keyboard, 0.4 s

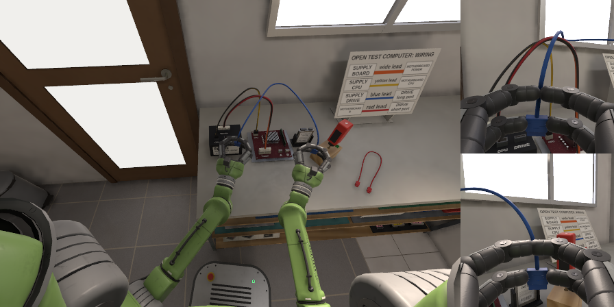R 301 520 396, 44 -23 87, 89 1 -45, 0, tips 19 -9 129, 18 0 130, -18 17 130, -18 -18 130. L 27 519 433, 26 -19 95, 97 0 -26, 0, tips 18 9 131, 18 -5 132, -18 -18 130, -18 18 130. Base. Camera 1589, 0 81 58, 100 0 0

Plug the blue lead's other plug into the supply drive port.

B 1 -8 0.8
